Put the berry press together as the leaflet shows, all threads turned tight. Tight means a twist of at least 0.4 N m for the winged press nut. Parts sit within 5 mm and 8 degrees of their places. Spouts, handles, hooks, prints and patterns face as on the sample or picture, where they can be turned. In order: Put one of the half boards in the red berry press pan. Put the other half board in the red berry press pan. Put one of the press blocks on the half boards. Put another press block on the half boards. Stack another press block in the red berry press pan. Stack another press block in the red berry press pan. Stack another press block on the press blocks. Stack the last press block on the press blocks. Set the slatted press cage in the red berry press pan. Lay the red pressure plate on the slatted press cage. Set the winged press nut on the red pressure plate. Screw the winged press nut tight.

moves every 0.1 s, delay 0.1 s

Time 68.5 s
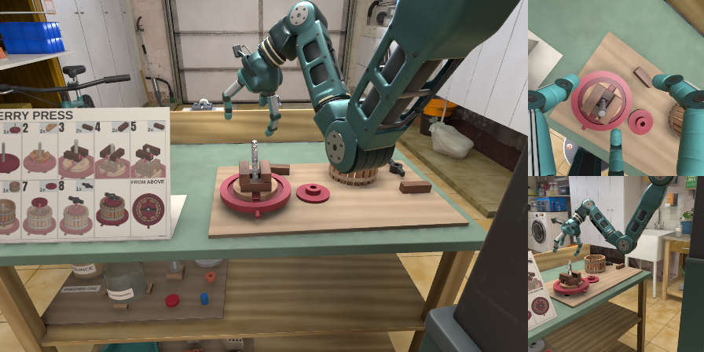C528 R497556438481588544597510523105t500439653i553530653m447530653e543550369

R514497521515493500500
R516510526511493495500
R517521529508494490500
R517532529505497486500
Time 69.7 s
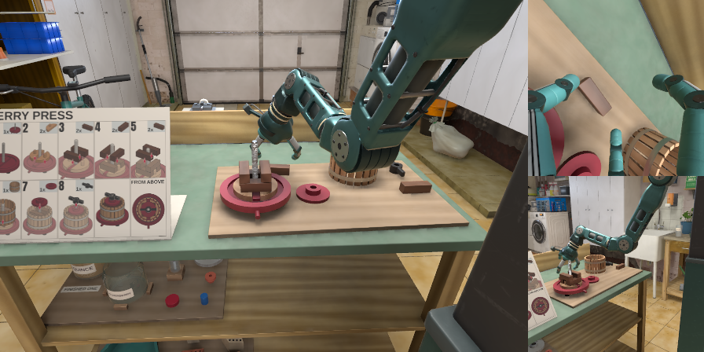C528 R512590465507577564590467530105t500439653i553530653m447530653e544549371

hold
hold
hold
R500504502
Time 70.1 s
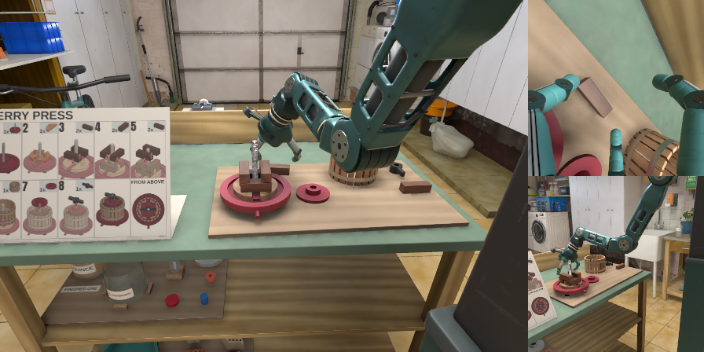C528 R512591465507576564590467529105t500439653i553530653m447530653e544549371

R500509504
R500515506500500501500
R501519507t500504500i498499500m501499500
R501519507t500510500i494496500m506496500
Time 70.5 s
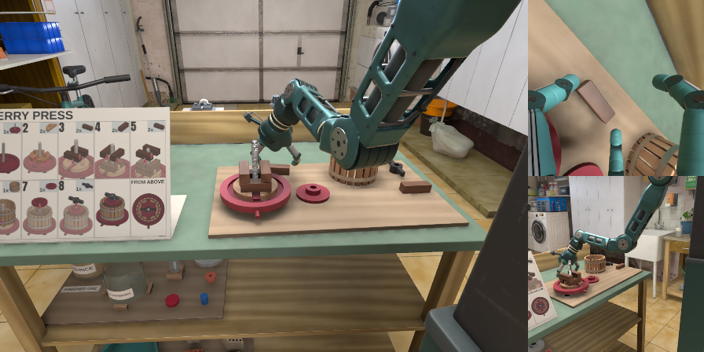C528 R512597468507577564590468529105t500440653i552530653m447530653e544548373

R501516506t500512500i490494500m509495500
R500511504i490494500m509495500
R500507502t500500499i492495500m509495500
Rt500495500i499499500m503498500
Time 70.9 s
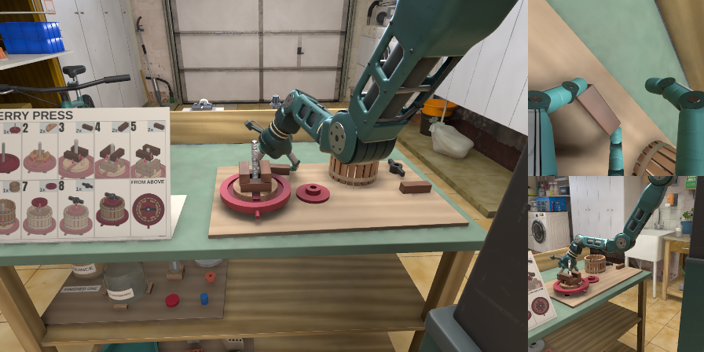C528 R512602469507576564590468529086t500449653i542524653m453527653e543547375

R500503500t500499499i496498499m507496499
Rt500506500i494496499m509495499
Rm507495499
Rt500513499i490494498m512492499
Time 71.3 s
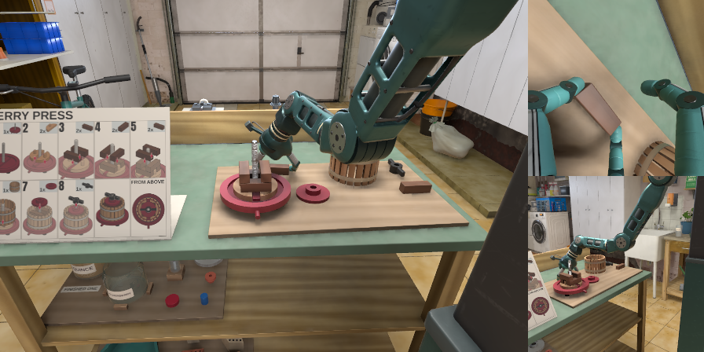C528 R513603470506577564590468529081t500447653i537521652m456525652e544547375

Rt500513498m512492498
R500499500t500513499m512491499
R499494500t500511499m512491499
R499487498m513491498
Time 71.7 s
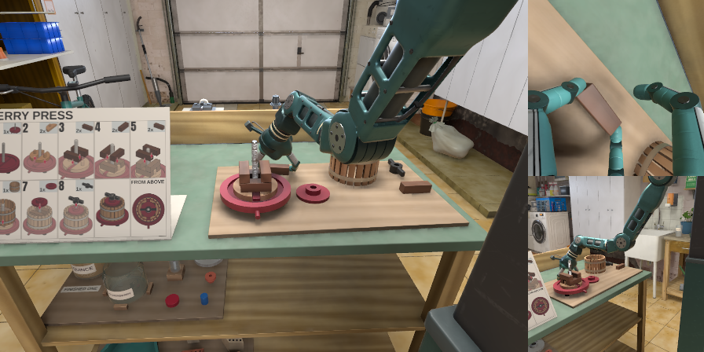C528 R512602469506577564590468530075t500448652i529517650m455526653e544547375

R496475494500499500500m514490498
R493464489500498500500m513490498
R489457483500497500500m513490498
R487455479500496500500m513490498
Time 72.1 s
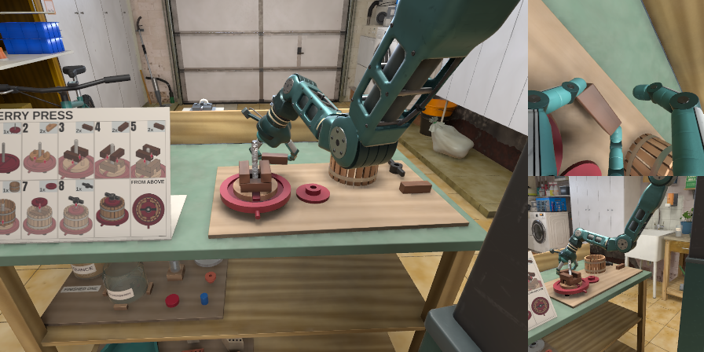C528 R509587465504577564589468532075t500448652i529517650m455526653e543549371

R484457475500495500500m513490498
R481460472500494500500m513489498
R479469468500494500500m513489498
R478480466499494500500m513489498
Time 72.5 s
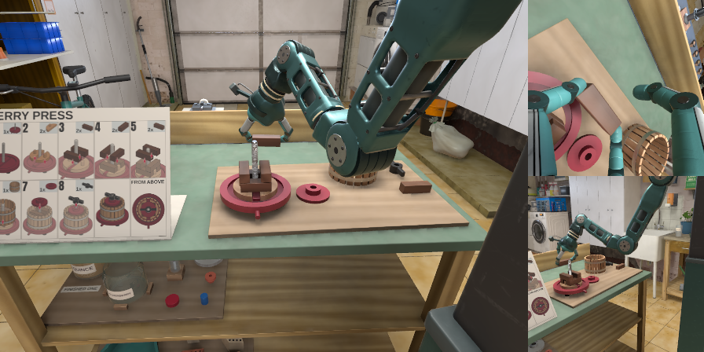C528 R502570452499576565586468540075t500448652i529517650m455526653e541550368

R482494468499495500500m513489498
R487505473500496500500m513489498
R493511482m513489498
R498511490500499500500m513489498
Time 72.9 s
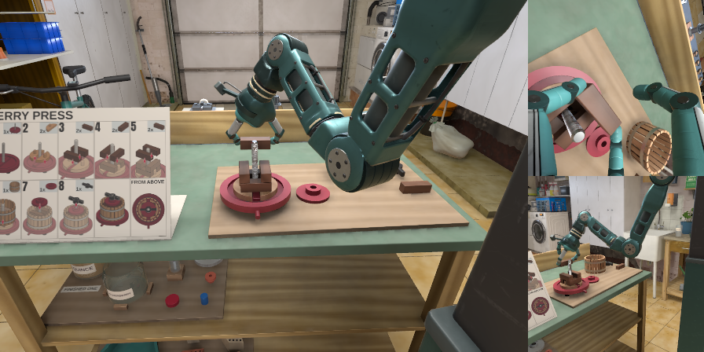C528 R496571440495577564584468545075t500448652i529517650m455526653e541553360

Rm512489498
Rm512488498
R500500500m512488498
Rm512488498
R500501500m512488498
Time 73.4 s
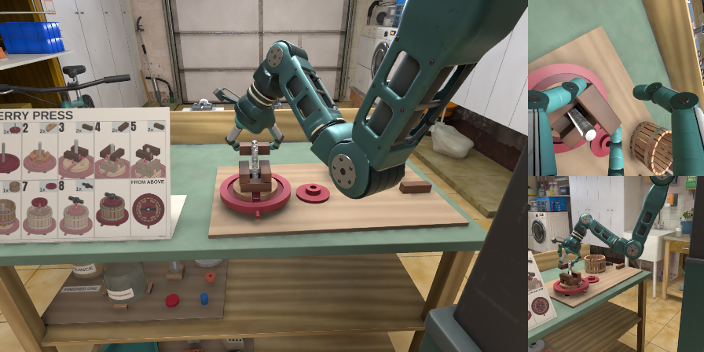C528 R496572439495577564583468545075t500448652i529517650m455526653e542553359

R500503500m512488498
R500507499m512488498
R499511499m512488498
R499513499m512487498
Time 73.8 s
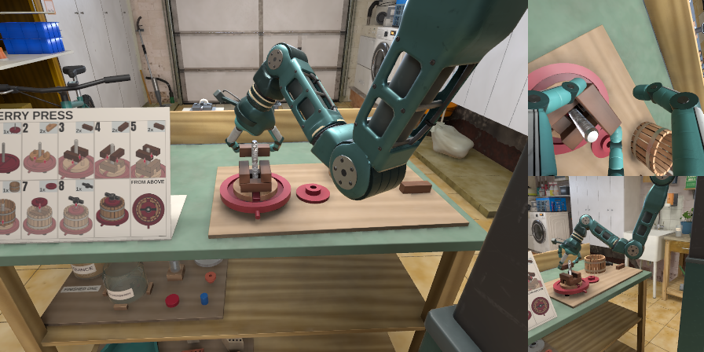C528 R496575439495577564583468545075t500448652i529517650m455526653e542554358

R499511499m512487498
R500507499t500508499m509491498
Rt500503500m503497500
R500501500t500499500i501500500m499500500
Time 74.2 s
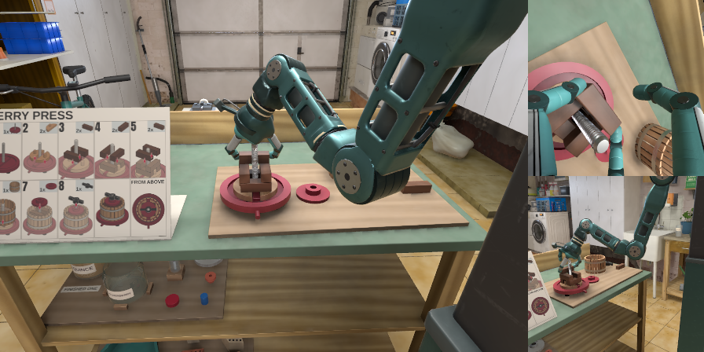C528 R496579439495577564583468545075t500448652i529517650m456526652e543554356

Rt500499500i501501500m498501500
Rt500499500i502501500m498501500
Rt500498500i503502500m498501500
Rt500495500i507504501m495503500
Rt500490500i516509502m491505500
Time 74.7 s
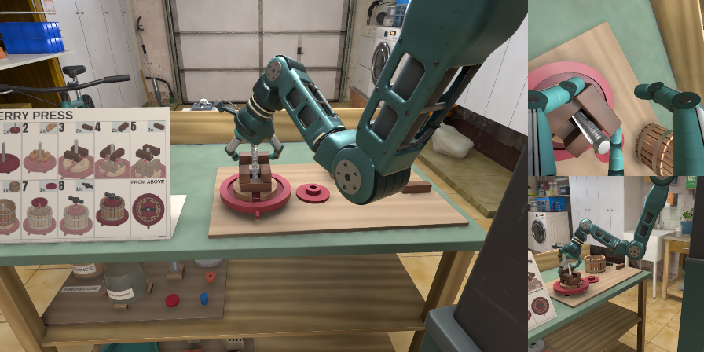C528 R496579439495577564583468545082t500444652i533519651m452528652e543554356

Rt500494500i518510502m494504500
Rt500498500i514508501m498501500
Rt500503500m502499500
hold
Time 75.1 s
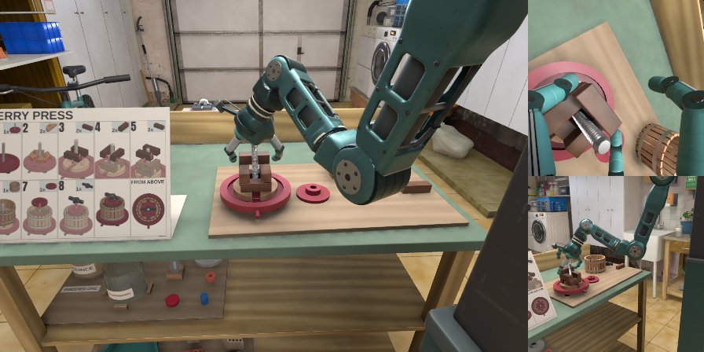C528 R496579439495577564583468545103t500439652i550529653m447531652e543554356

Ri502501500
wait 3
R500494500t500498500i502501500m499501500
R501487500
R506479500499501501500
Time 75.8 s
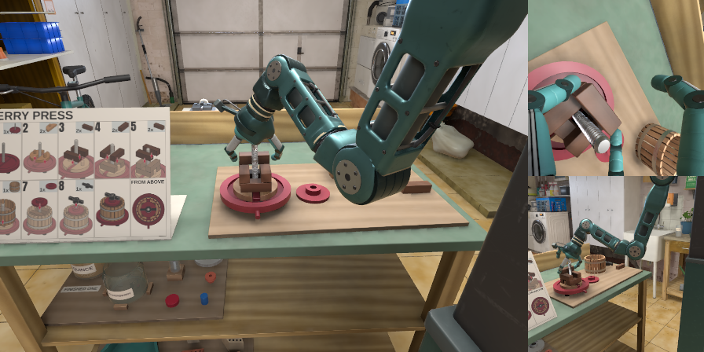C528 R496577439495577564583468545103t500440652i552530653m448530652e543554357

R513472499498502503500
R525470498497504506500
R536472497497506508500
R545476496497508509500
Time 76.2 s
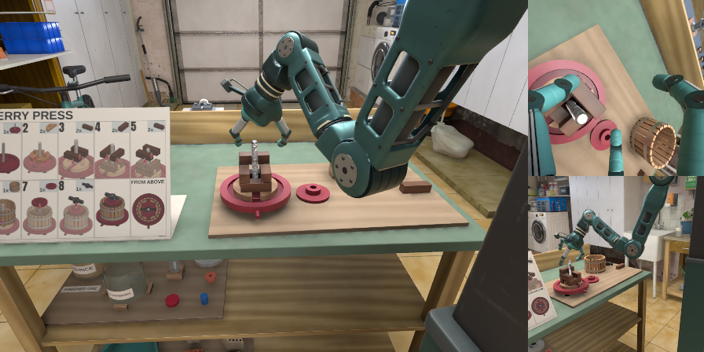C528 R504565438492578562587475542105t500439652i553530653m447530652e546554360

R549478496497509509500
R551480496497510508500
R552483495498511507500
R552487495499513506500
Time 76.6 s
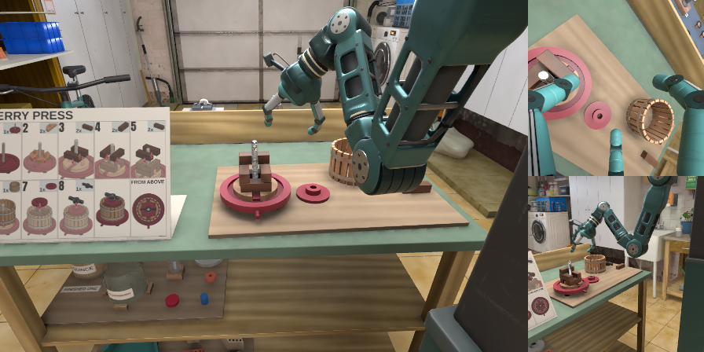C528 R525556437490580560595489531105t500439652i553530653m447530652e554554361

R553491495499514505500
R553496495499514503500
R553501495499515501500
R552506496498516501500
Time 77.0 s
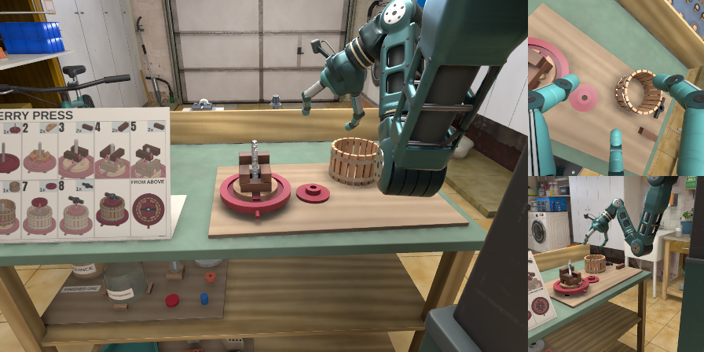C528 R549552435497580560599496511105t500439652i553530653m447530652e561555358

R552511496497516500500
R551516496495515500500
R550519496493515501500
R548522496491515502500
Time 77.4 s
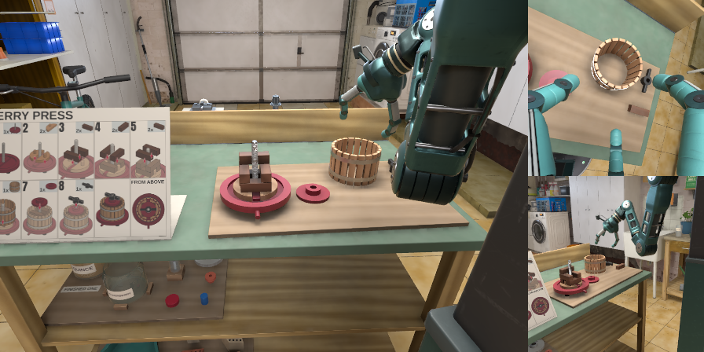C528 R572558434509584554599497488105t500439652i553530653m447530652e566555356

R546524497489514503500
R544525498488512504500
R542525498487511505500
R539525497486510506500
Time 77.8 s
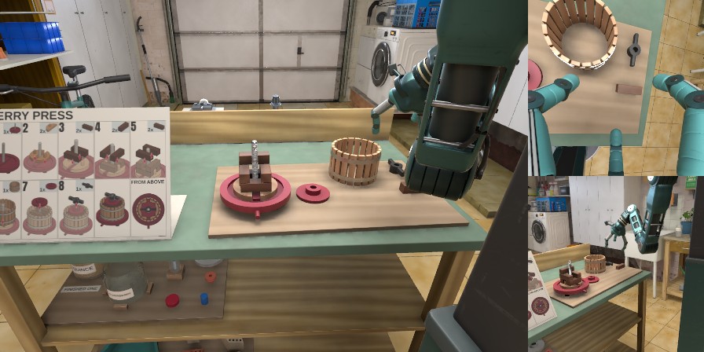C528 R592569432513592537595499469105t500439652i553530653m447530652e573552360

R535526498486509506500
R528528499487507506500
R520530499487505506500
R510532500488503506500
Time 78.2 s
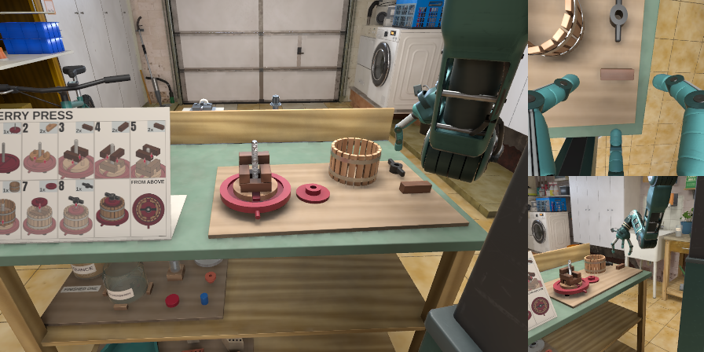C528 R606582431507599515591500458105t500439652i553530653m447530652e581547367

R503531501490501505500
R500524501493500504500
R500515500496500502500
R500507500498500501500
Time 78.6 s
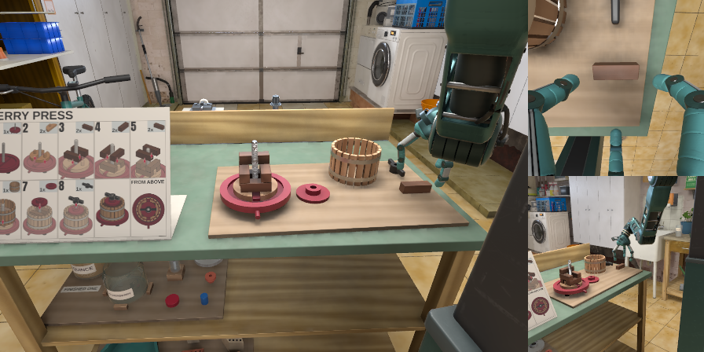C528 R608593431500600501590500456105t500439652i553530653m447530652e584545371

hold
hold
R500504500
R500510500
